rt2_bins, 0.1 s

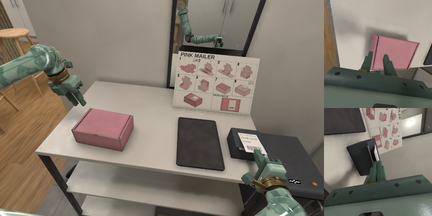R 532 -606 94, 99 0 -13, 13 -1 99, 0. L 634 106 151, 12 -24 -96, -12 -97 23, 30. Base. Camera 110 -288 597, 78 7 -63, 13 -99 5

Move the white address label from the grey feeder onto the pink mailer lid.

0 128 133 137 128 133 128 255 128 128 128 128 128 128 185 128 128 128
